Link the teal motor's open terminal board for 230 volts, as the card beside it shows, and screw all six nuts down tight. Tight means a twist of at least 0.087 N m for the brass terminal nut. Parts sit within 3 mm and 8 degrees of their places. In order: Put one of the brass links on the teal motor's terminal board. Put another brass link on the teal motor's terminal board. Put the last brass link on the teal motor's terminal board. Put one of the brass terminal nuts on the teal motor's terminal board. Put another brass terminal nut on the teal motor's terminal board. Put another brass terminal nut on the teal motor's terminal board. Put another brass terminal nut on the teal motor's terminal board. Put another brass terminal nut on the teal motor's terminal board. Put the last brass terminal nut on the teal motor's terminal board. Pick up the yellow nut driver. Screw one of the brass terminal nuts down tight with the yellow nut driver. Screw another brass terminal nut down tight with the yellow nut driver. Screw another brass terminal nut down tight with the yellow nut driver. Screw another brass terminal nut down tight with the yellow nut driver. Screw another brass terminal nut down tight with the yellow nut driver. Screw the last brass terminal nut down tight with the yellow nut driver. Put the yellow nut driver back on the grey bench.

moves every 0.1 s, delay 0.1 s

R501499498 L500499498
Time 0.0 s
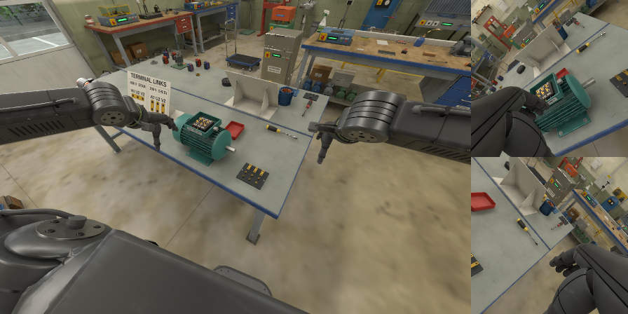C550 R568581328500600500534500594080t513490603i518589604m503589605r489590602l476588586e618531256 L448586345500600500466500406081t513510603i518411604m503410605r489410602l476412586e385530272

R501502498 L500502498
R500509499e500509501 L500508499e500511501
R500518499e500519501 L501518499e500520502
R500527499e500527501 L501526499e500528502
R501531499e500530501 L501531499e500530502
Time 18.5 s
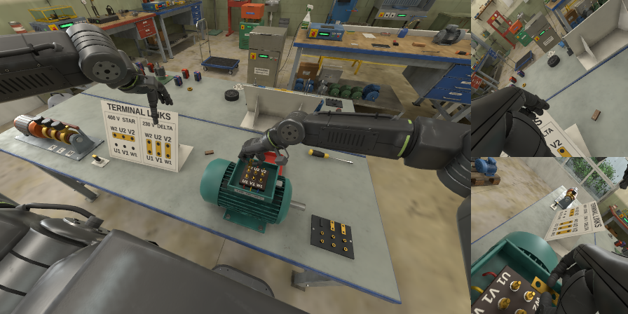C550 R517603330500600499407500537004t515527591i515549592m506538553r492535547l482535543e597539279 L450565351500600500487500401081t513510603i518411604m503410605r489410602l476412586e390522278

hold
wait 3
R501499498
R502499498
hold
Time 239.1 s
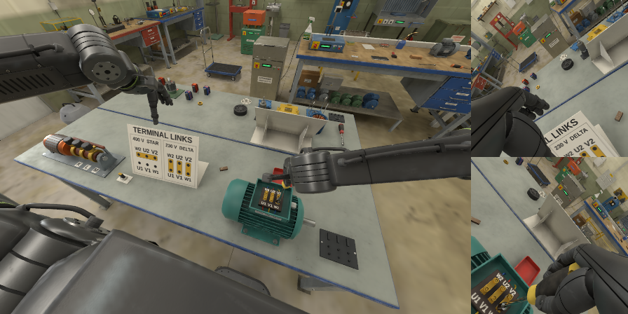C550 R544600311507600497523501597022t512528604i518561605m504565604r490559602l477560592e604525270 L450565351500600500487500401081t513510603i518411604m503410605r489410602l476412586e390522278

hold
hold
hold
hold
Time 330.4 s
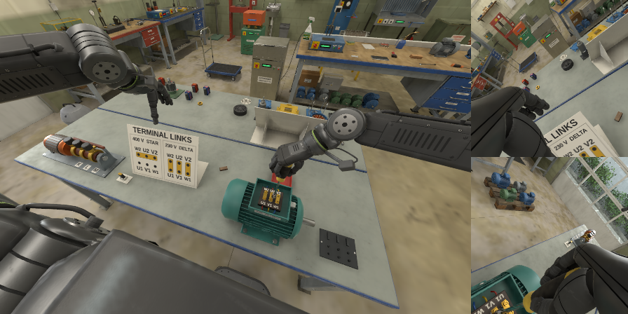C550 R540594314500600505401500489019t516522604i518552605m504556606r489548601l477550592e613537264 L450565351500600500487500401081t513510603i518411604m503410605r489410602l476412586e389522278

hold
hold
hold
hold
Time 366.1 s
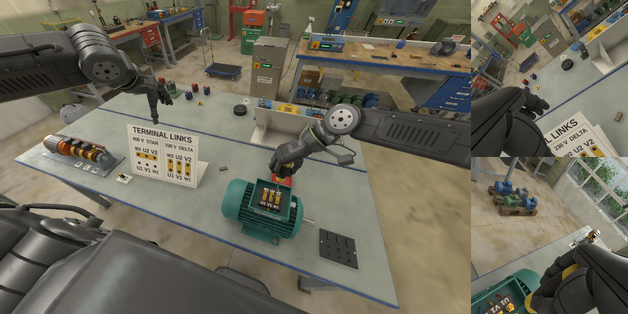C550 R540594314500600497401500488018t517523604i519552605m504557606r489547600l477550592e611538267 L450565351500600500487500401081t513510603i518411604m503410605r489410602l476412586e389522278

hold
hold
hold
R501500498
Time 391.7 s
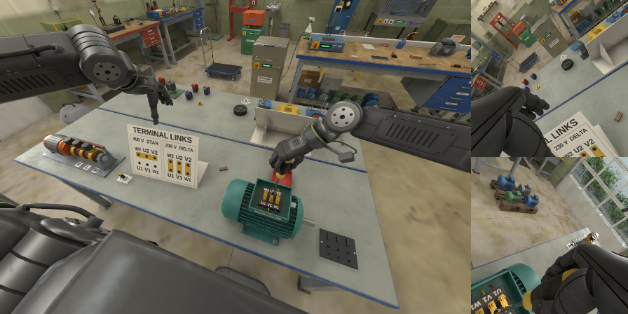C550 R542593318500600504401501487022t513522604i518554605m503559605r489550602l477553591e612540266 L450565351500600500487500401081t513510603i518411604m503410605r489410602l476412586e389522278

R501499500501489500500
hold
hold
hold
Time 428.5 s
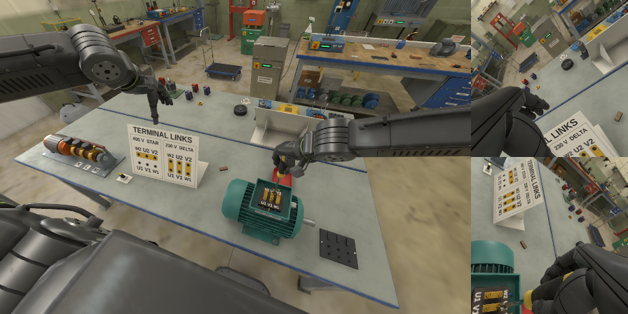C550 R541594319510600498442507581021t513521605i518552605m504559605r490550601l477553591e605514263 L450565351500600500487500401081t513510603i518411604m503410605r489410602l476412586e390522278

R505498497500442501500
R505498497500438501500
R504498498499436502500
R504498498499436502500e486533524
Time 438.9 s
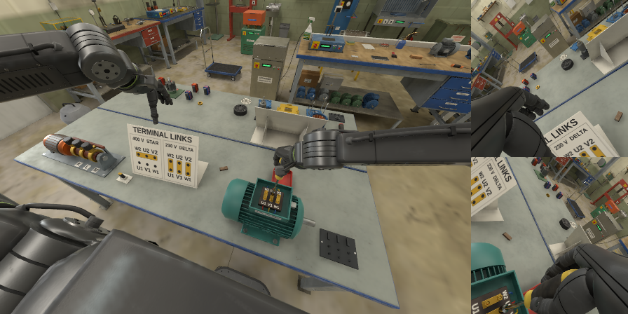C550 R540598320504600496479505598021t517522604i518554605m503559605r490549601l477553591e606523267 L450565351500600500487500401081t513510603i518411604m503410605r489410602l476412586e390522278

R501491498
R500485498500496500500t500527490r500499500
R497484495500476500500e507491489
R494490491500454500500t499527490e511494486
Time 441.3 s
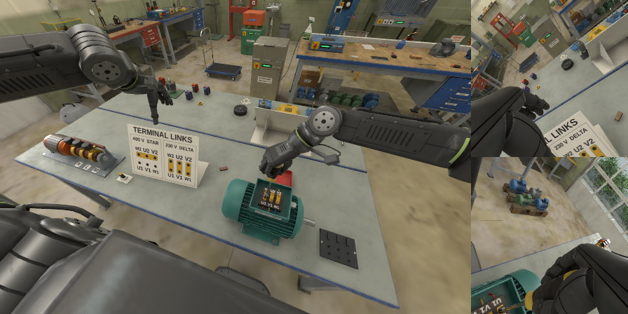C550 R535596316505600503400505495021t513522604i517552605m503558604r490550601l477553591e609540270 L450565351500600500487500401081t513510603i518411604m503410605r489410602l476412586e390522278

R497502499500562501500
R497503498500558501500e489462496
R497503499500557501500e491483502
R498503500501560501500
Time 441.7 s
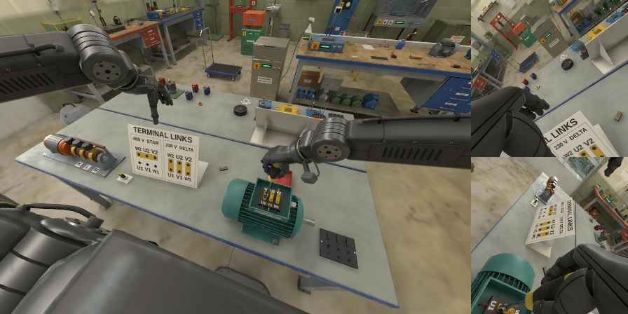C550 R534597316506600499422506562021t512521604i517552605m503558604r490550601l477553591e609524266 L450565352500600500487500401081t513510603i518411604m503410605r489410602l476412586e390522278

R499502502501565501500
R500502503502567501500
R499502503501568500500e457490530
R499502503501567500500e439470528
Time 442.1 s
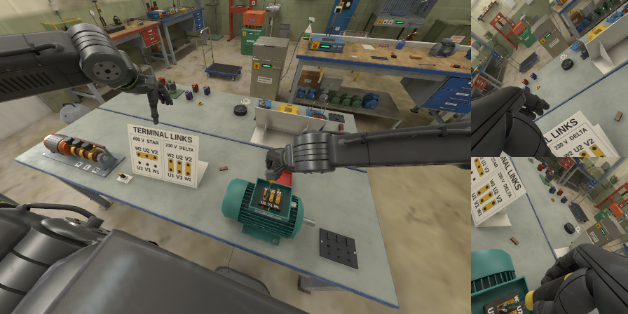C550 R533596317503600495485505599021t512521604i517552605m503558604r490550601l477553591e604524270 L450565352500600500487500401081t513510603i518411604m503410605r489410602l476412586e390521278

R500502502501567499500e426457522
R501502501501567498500e418455514
R502498501501556498500e430462505
R503492500501535499500
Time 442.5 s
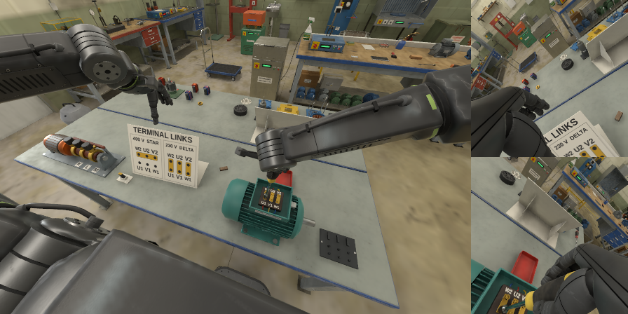C550 R533597318499600494559505581021t512521604i517552605m503558604r490550601l477553591e583512278 L450565352500600500487500401081t513510603i518411604m503410605r489410602l476412586e390521278

R503489499501504500500
R503490497500472500500t502528489i500487495r500497499
R501494495500449500500e544506488
R500497494500437500500e556514486
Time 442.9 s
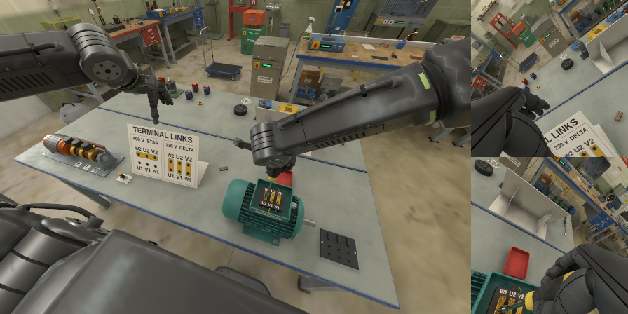C550 R534594317500600495560504580021t512521604i518552605m503559605r490551602l477553591e575505276 L451565351500600500487500401081t513510603i518411604m503410605r489410602l476412586e390521277

R500498494500433500500e557516482
R500499495501433500500e550511478
R501499495501434500500e540506476
R502499495500437501500e528500479
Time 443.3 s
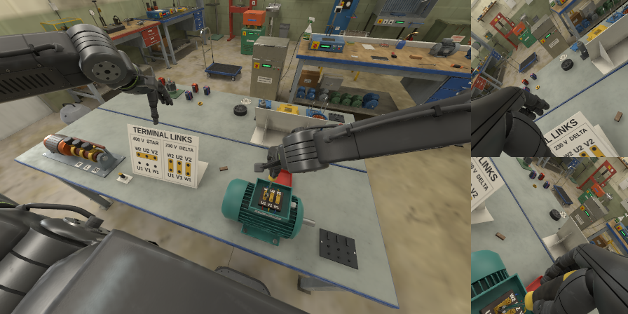C550 R533594316504600496487505599021t512522604i518552605m503559605r489551602l477553591e593509270 L450565351500600500487500401081t513510603i518411604m503410605r489410602l476412586e390522278

R503498495500440501500e516496484
R502497497501446502500e521513491
R502497499501450502500e533543497
R502498499501451502500
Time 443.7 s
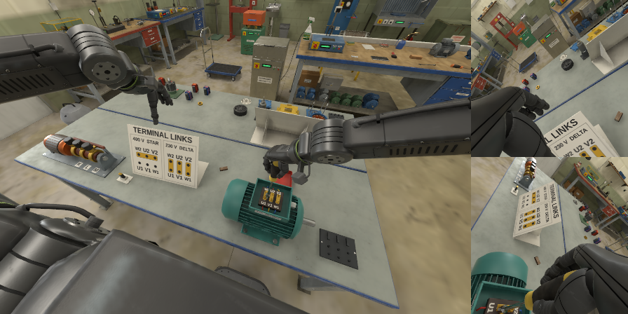C550 R534594315507600498432506573021t512522604i518552605m503559605r489551602l477553591e601510264 L450565351500600500487500401081t513510603i518411604m503410605r489410602l476412586e390522278

R505499499500445501500
R505499498499438501500
R504499498499434501500
R502498498499441502500e485534523
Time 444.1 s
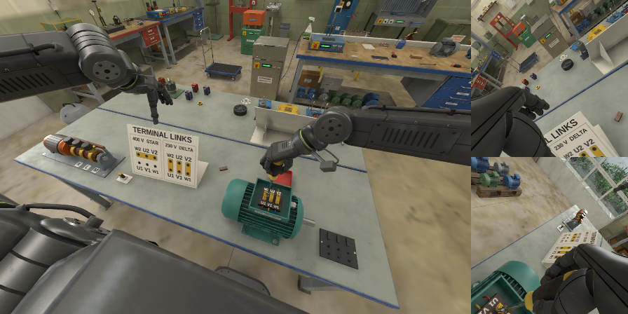C550 R535593316506600503401506509021t512522604i518552605m503559605r489551602l477553591e610530266 L450565351500600500487500401081t513510603i518411604m503410605r489410602l476412586e389521278

R500498498499461502500
hold
hold
hold
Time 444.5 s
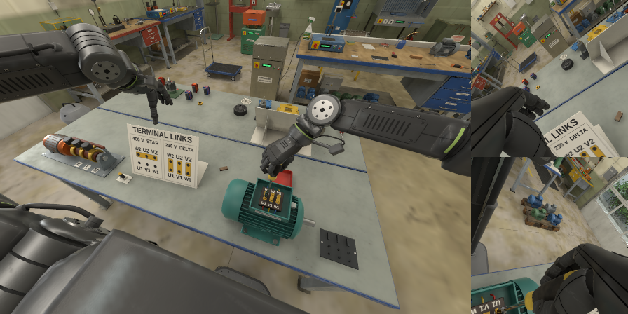C550 R535593315503600504406504465021t512522604i518552605m503559605r489551602l477553591e607539272 L450565351500600500487500401081t513510603i518411604m503410605r489410602l476412586e390522277

hold
R501505498501500500500
R500511497502500500500
R500512497
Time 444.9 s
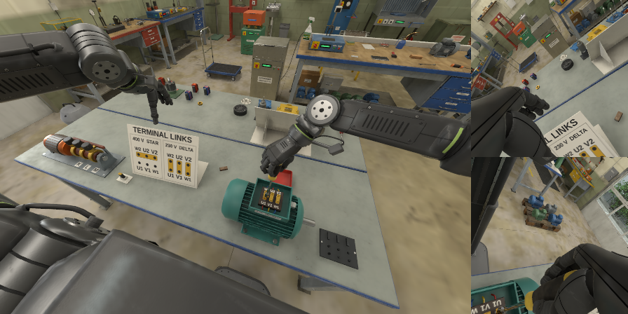C550 R535594315503600504406504465021t512522604i518552605m503559605r489551602l477553591e606539272 L450565351500600500487500401081t513510603i518411604m503410605r489410602l476412586e390521278

R500509497502504501500
R500505498501522500500
R499503498501543500500e513481484
R497503499500558500500
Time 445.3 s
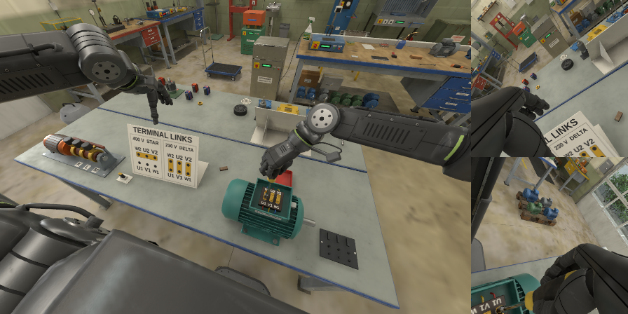C550 R535597315504600506403505478021t512522604i518552605m503559604r489551601l477553591e608540271 L450565351500600500487500401081t513510603i518411604m503410605r489410602l476412586e390522278

R497502499500563501500e500450485
R496502500500559501500
R497502500500554501500t503528490e481452497
R497503500500552501500e489484503
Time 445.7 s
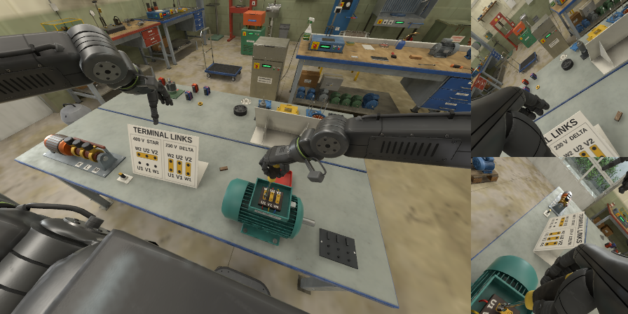C550 R534597316507600503408506540021t512522604i518552604m503559604r489550601l477553591e608525267 L450565352500600500487500401081t513510603i518411604m503410605r489410602l476412586e390522279

R497503501500557501500
R499502504501563501500
R500502505502566501500
R500502505502567500500e461497528
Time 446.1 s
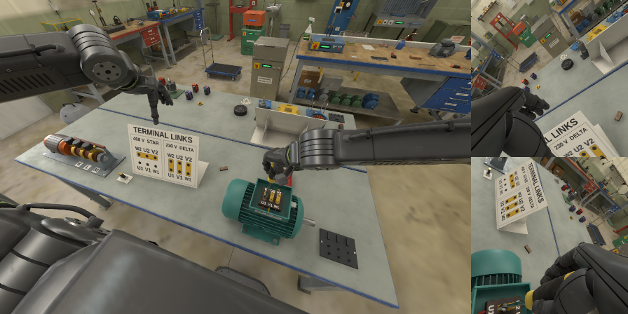C550 R533597316506600496460506592021t513521604i518552604m503558604r490550601l477553591e605521269 L450565352500600500487500401081t513510603i518411604m503410605r489410602l476412586e390521279

R500502504501567500500e447482527
R500502504501568499500e431467523
R502502503501568499500e424461516
R503500502501561498500e428465508
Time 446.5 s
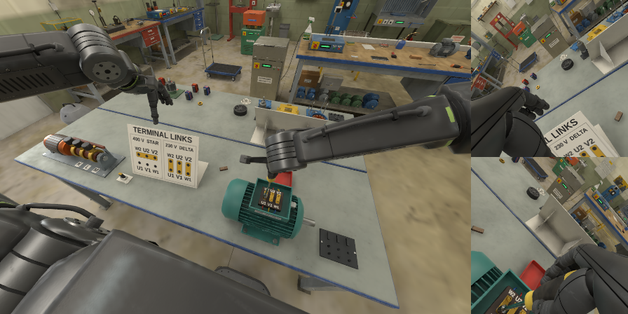C550 R532597318502600493537506593021t513521604i518552604m503558604r490550601l477553591e590517277 L450565352500600500487500401081t513510603i518411604m503410605r489410602l476412586e390521278

R504493501501541499500
R503489500501514499500e480484495
R502489498500481500500e511491491
R501493495500455500500e532497488
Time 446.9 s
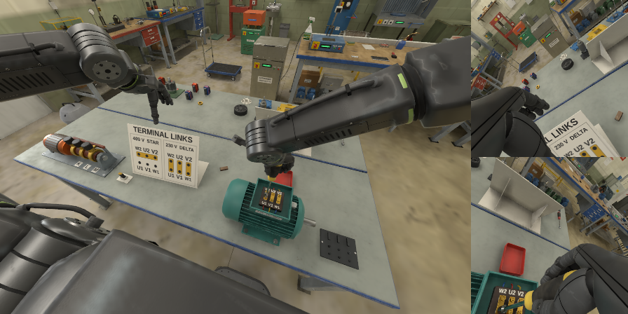C550 R533595319500600494571505570021t514522604i518552605m503559605r490550601l477553591e573507277 L451565351500600500487500401081t513510603i518411604m503410605r489410602l476412586e391521278

R499496493500440500500e552511487
R499498492501434500500t500528490i499486495m502489497e557515484
R499498493501433500500e554514480
R500499494500433501500e546509477
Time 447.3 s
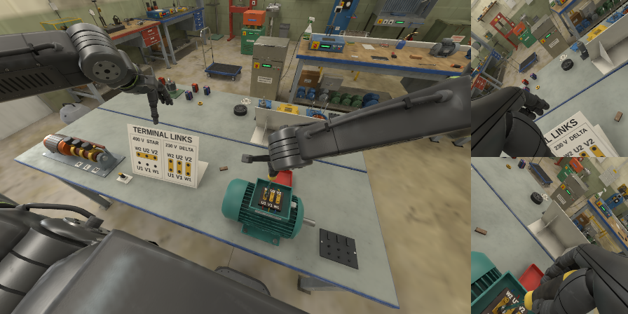C550 R532594317504600495512505599021t513522605i518552605m503559605r490550601l477553591e586508273 L450565351500600500487500401081t513510603i518411604m503410605r489410602l476412586e390521278

R501499494500434501500e534503477
R503499494500436501500e522498481
R503497495501442501500e523510488
R502497497502448502500e533538495
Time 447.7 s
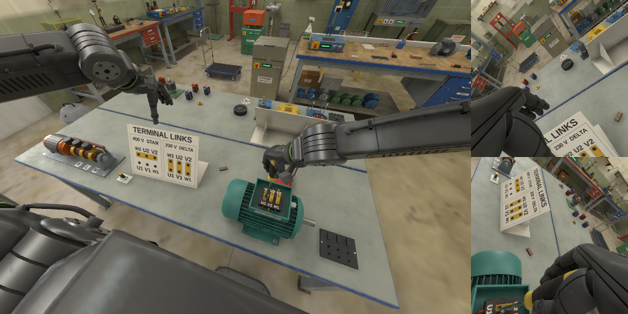C550 R533594315508600498439507579021t513522605i519552605m504559605r490551602l477553591e599510266 L450565351500600500487500401081t513510603i518411604m503410605r489410602l476412586e390522278

R503497498501449502500e537562501
R506499498500444501500
R507499497499438501500
R506499497499434502500
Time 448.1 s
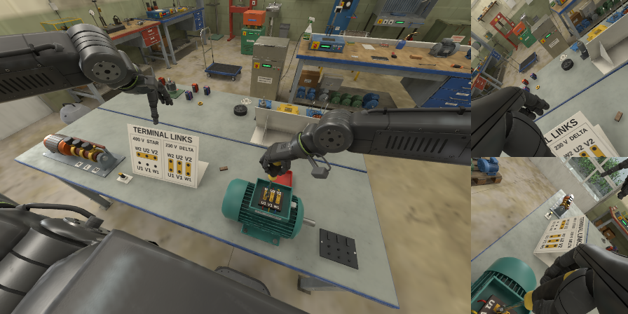C550 R534593315507600504404506528021t512522605i519552605m504559605r490551602l477553591e609525265 L450565351500600500487500401081t513510603i518411604m503410605r489410602l476412586e390522278

R504498497499441502500t502528489r501496499e488537521
R501498498499460502500e487519516
hold
hold
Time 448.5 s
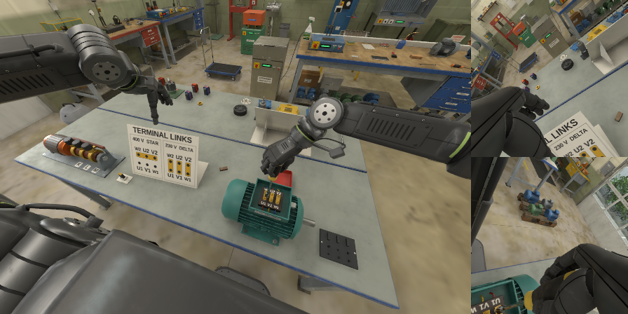C550 R535593315503600506406504467021t513522605i519552605m504559605r490551602l477553591e608539270 L450565351500600500487500401081t513510603i518411604m503410605r489410602l476412586e390522277

hold
hold
R502505498501500501500
R501511499
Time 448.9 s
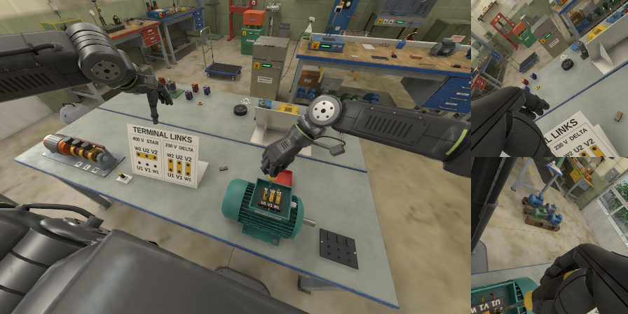C550 R535593315502600506406504465021t513522605i519552605m504559605r490551602l477553591e607539272 L450565351500600500487500401081t513510603i518411604m503410605r489410602l476412586e390521278

R501513498501500501500
R500510498501504501500
R499505498501522500500t503528489
R498503498501543500500e513480484
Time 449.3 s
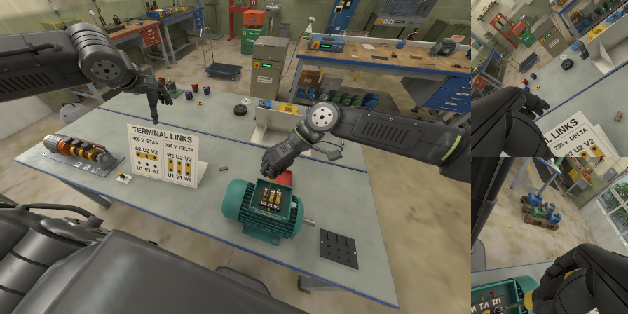C550 R535596315501600507405503468021t513522605i519552605m504559605r490551602l477553591e608541271 L450565351500600500487500401081t513510603i518411604m503410605r489410602l476412586e390522278

R497503499500557500500
R497503499500562501500
R497502500500559501500
R497503499500555501500e488465498
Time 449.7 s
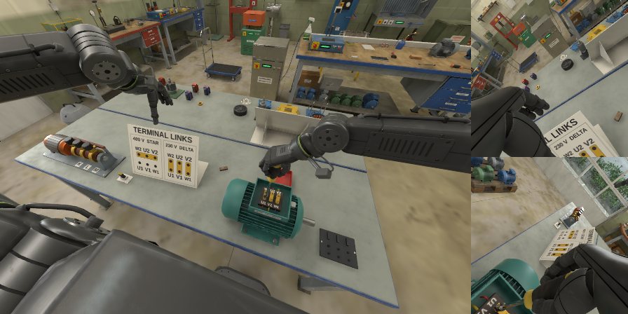C550 R534597316506600505403505522021t514522605i519552605m504559605r490550602l477553591e611532267 L450565352500600500487500401081t513510603i518411604m503410605r489410602l476412586e390522278

R497503500500554501500e490487504
R497503501500558501500
R499502504501563501500
R499502504502566501500
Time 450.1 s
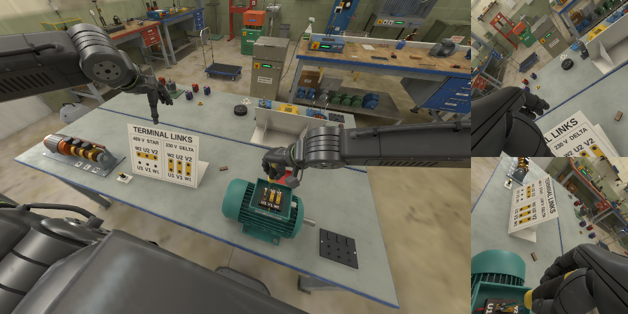C550 R533597316508600500436505577021t514522605i519552605m504559605r490550602l477553591e608523267 L450565352500600500487500401081t513510603i518411604m503410605r489410602l476412586e390521278

R499502505502567500500e460494530
R499502504501567499500e441474529
R501502504500566499500e425454521
R503502503500566498500e416450513
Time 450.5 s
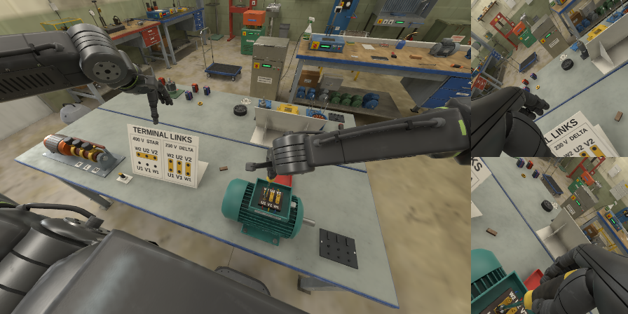C550 R532597318504600494518505598021t514522605i519552605m504559605r490550602l477553591e595522276 L450565352500600500487500401081t513510603i518411604m503410605r489410602l476412586e390521278

R504499502501559498500e428462506
R504493501501539499500e453476500
R503489499501511499500e480481493
R502489498501478500500e506484488
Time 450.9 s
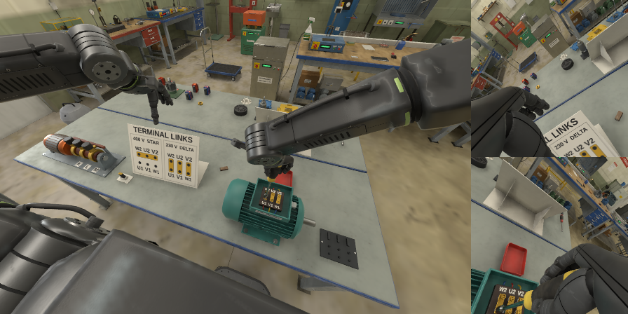C550 R533596318501600493571504570021t514522605i519552605m504559605r490550602l477553591e573508278 L450565351500600500487500401081t513510603i518411604m503410605r489410602l476412586e391521278

R500493494500453500500e535500488
R499496493500439500500e559517489
R499498492500435500500
R501498494501434500500
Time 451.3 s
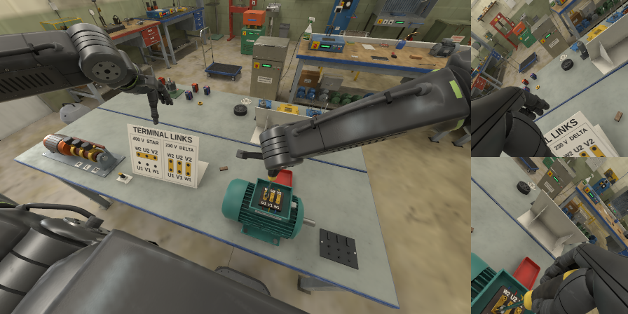C550 R533594317505600494527505596021t514522605i519552605m504559605r490550602l477553591e581506274 L450565351500600500487500401081t513510603i518411604m503410605r489410602l476412586e390521278

R501499494501434501500e545510477
R502499493500433501500e533501476
R502499493500436501500e520494480
R503497496501443501500e522508487
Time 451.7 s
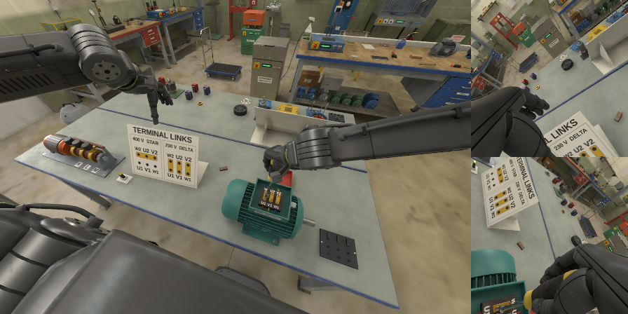C550 R533594315508600498451506587021t514522605i519552605m504559605r490550602l477553591e597510267 L450565351500600500487500401081t513510603i518411604m503410605r489410602l476412586e389522278

R502496498502449502500e533538495
R504498499501450502500e539564501
R506499498500445501500
R508499498499439501500
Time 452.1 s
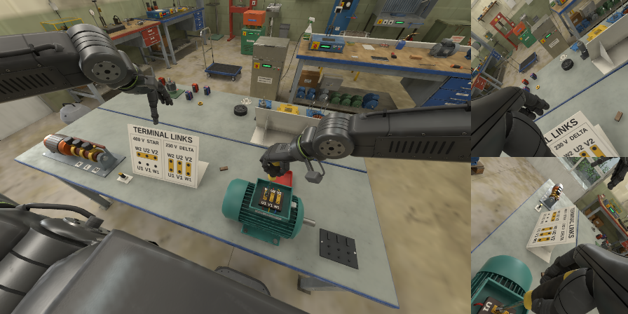C550 R534593315508600504409505542021t514522605i519552605m504559605r490550602l477553591e607519264 L450565351500600500487500401081t513510603i518411604m503410605r489410602l476412586e390522278

R506499498499434501500
R503498498499443502500t501527489i498486494m500488495r501496498e488537521
R500498497499463502500
hold
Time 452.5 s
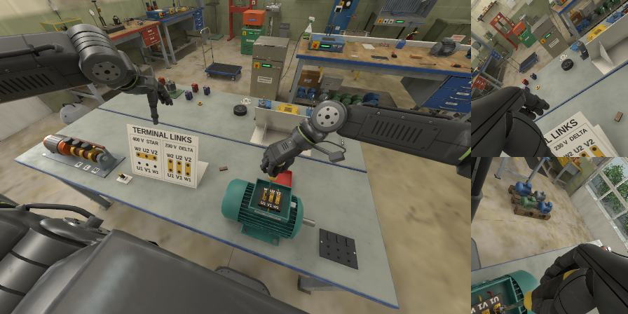C550 R535593315502600507404504473021t514522605i518552605m504559605r490550602l477553591e609538269 L450565351500600500487500401081t513510603i518411604m503410605r489410602l476412586e389522278

hold
R502499498t500528489r500498499
hold
R501502499499500500500
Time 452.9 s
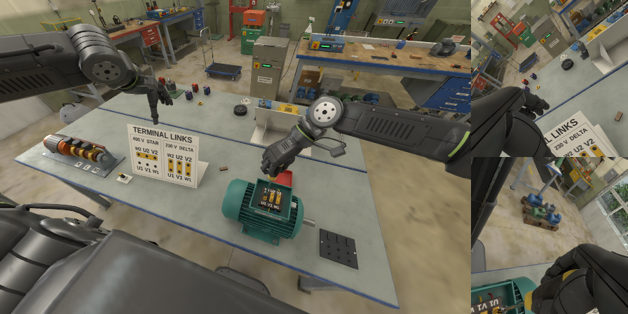C550 R535593315501600507406504465021t514522604i518553605m503559605r490550601l477553591e608539271 L450565351500600500487500401081t513510603i518411604m503410605r489410602l476412586e390522278

R500508500498500499500
R499512500497500498500
R500511500
R500507499499510499500e501499499
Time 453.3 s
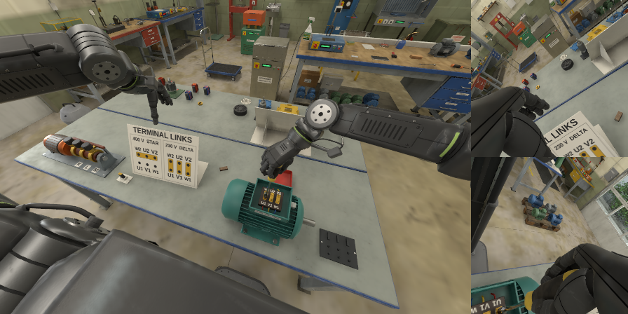C550 R535596315503600504406504465021t514522604i518552605m503559605r490550601l477553591e607541272 L450565351500600500487500401081t513510603i518411604m503410605r489410602l476412586e390522278

R499503498500530499500e510487489
R499502498501550499500
R498502498501562500500e509460481
R497501499501563501500
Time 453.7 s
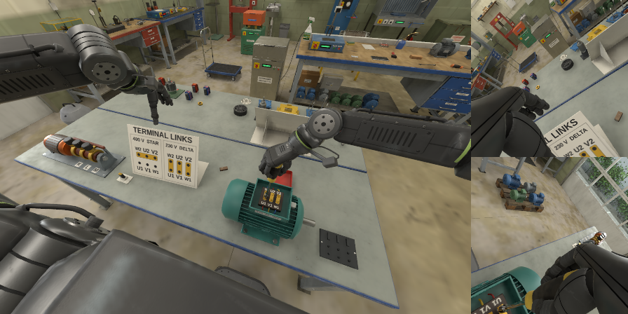C550 R534597316506600503400506502021t514522604i518552604m503558604r490550601l477553591e609537270 L450565351500600500487500401081t513510603i518411604m503410605r489410602l476412586e390522278

R497501499500558502500t500528490i499488496
R497501499500552502500e484460497
R498502500500553501500e491488503
R498502501501558501500
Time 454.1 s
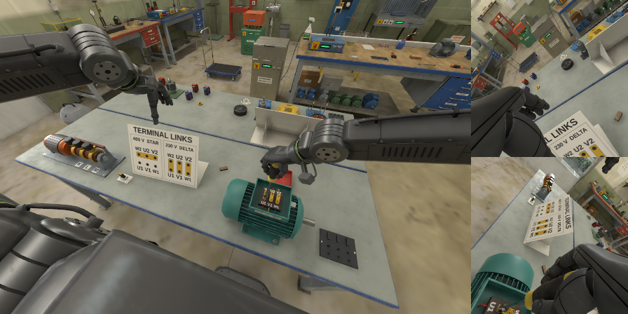C550 R534597316506600499419506558021t514522605i518552605m503558604r490550601l477553591e606520266 L450565352500600500487500401081t513510603i518411604m503410605r489410602l476412586e390522278

R500501503501564501500
R500501504502566501500e472505525
R500501504502567500500e459494528
R500501503501566499500e445481527
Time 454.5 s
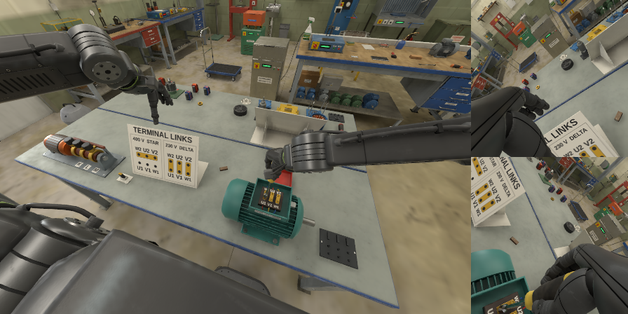C550 R533597317503600495486506599021t513521605i517552605m503558604r490550601l477553591e602521271 L450565352500600500487500401081t513510603i518411604m503410605r489410602l476412586e390521278

R500501502501566499500e433469521
R502501502501566499500e426463514
R503496501501551499500e438467505
R503489500501530499500e462475497
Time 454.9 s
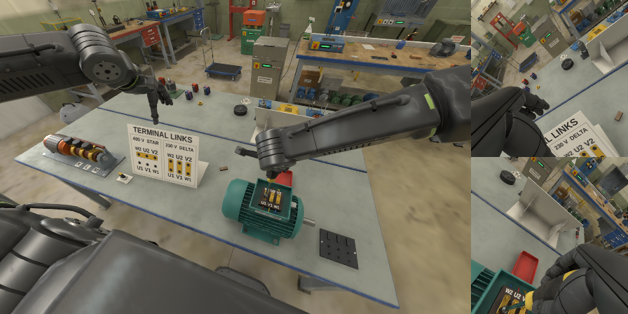C550 R533597318499600494551506586021t513521605i517552605m503558604r490550601l477553591e582512278 L450565352500600500487500401081t513510603i518411604m503410605r489410602l476412586e390521278

R502488499501497499500e493483491
R501490496500467499500e521492488
R500495494500445500500e550513489
R500497494500437500500e563523487
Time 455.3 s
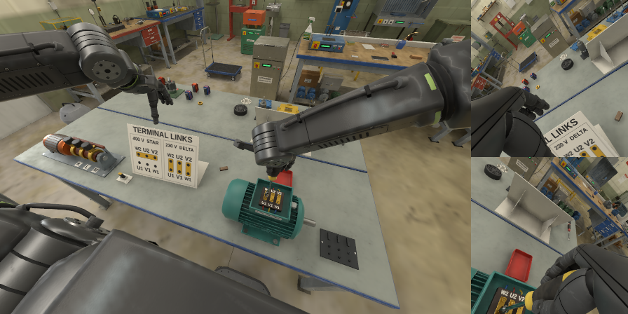C550 R533594318500600494554505584021t513522605i517552605m503559604r490550601l477553591e576505275 L451565351500600500487500401081t513510603i518411604m503410605r489410602l476412586e391521278

R501499494500434500500e561523482
R501499495501434500500e550515478
R501499495501435501500e538507477
R501498494500437501500e526501480
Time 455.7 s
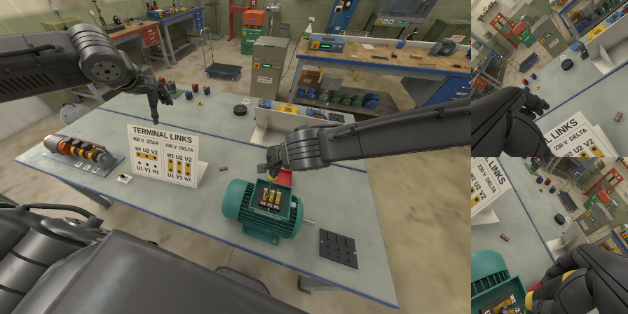C550 R533594317505600495480505598021t513522605i517552605m503559604r490550601l477553591e595512270 L450565351500600500487500401081t513510603i518411604m503410605r489410602l476412586e389522278

R502497495500440501500e521506485
R502497497501444502500e528532493
R503497499501445502500e533556499
R505498499500443502500
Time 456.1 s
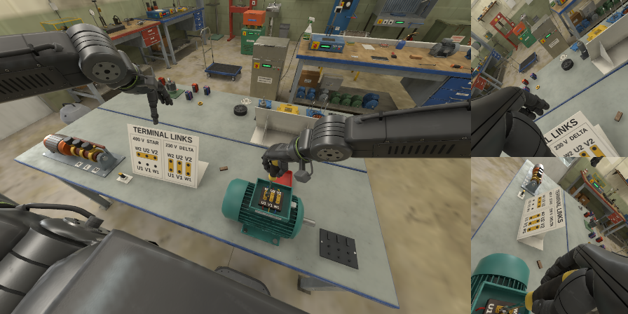C550 R533593316507600498426506568021t513522605i517552605m503559604r490550601l477553591e604514265 L450565351500600500487500401081t513510603i518411604m503410605r489410602l476412586e390522278

R506499497499438501500
R505499497499435502500
R503498497499437502500e485535523
R501498498499455502500
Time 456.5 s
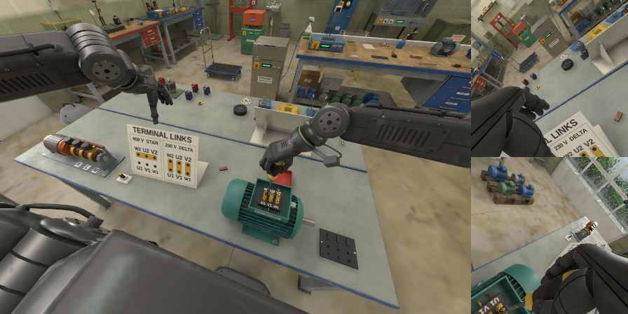C550 R535593316506600503400506495021t513522605i517552605m503559604r490550601l477553591e609535268 L450565351500600500487500401081t513510603i518411604m503410605r489410602l476412586e389521278

hold
R500499498500492501500t500528489i499487495m501489496r501498500
hold
hold
